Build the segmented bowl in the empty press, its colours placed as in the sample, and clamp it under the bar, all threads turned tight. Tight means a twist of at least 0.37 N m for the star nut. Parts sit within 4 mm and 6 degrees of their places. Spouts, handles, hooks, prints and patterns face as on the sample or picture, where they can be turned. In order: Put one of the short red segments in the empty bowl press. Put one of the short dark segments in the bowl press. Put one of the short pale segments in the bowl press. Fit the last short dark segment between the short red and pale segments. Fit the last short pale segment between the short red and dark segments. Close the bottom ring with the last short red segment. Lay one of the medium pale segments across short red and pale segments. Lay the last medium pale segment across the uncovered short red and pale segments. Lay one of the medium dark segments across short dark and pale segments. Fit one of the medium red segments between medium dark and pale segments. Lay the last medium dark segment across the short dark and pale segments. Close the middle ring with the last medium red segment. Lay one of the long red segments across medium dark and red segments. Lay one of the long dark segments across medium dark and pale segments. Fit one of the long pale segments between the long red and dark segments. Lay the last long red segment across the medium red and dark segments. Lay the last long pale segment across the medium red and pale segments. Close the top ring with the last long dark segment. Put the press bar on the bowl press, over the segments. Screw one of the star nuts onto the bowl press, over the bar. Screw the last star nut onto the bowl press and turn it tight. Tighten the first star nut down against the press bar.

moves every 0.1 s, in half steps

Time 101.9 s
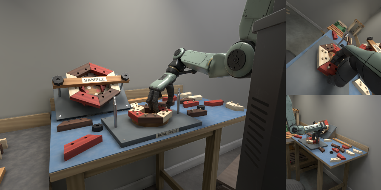C512 R521553426499600499412499452048t519522648i531589650m508589650r487551569e576499365

R494454515500504500500i500505500m500505500r500499506
R485456538498510501500t500499500r500499507
R477470560498516501500r500499506
R469486582500522503500
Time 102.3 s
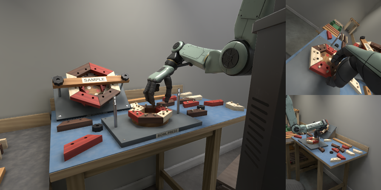C512 R518544434499600498409498459058t519518649i531594650m508595650r487549578e573497372

R463498594500528503500r500500502
R461506598500530503500
R461510598501528504500
R463512594502526506500
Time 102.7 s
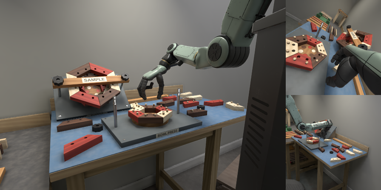C512 R509545455496600497402496479058t519518649i531594650m508594650r487549580e568492387

R466514589504526505500
R471520575503524503500
R475524561503518503500
R481524544504512502500
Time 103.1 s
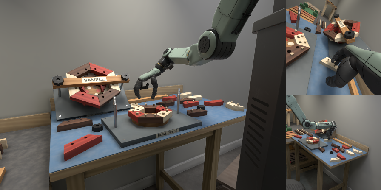C512 R503549472493600498400493496058t519518649i531594650m508594650r487549580e564485399

R490522529503510500500
R496516514
hold
hold
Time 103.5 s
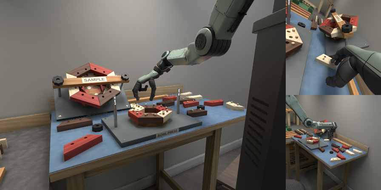C512 R501552477493600499400493500058t519518649i531594650m508594650r487549580e563483402

R500500497501500502500
hold
R500502500500502500500
R499510496501510494500
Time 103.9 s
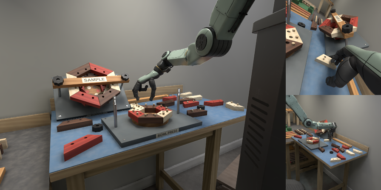C512 R501553476493600500400493501058t519518649i531594650m508594650r487549580e563484401

R500518490500518490500
R498522491499514493500
R499520496
R503512500
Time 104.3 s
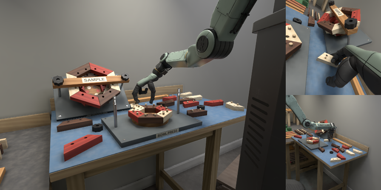C512 R501557475498600500401498510058t519518649i531594650m508594650r487549580e563486398

R506504501
R510502500
R516500500
R521500501
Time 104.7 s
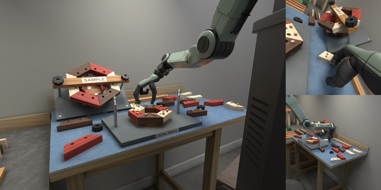C512 R503557475498600500401498510058t519518649i531594650m508594650r487549580e564486398

R524500501
R527500501
R530500502
R528500500
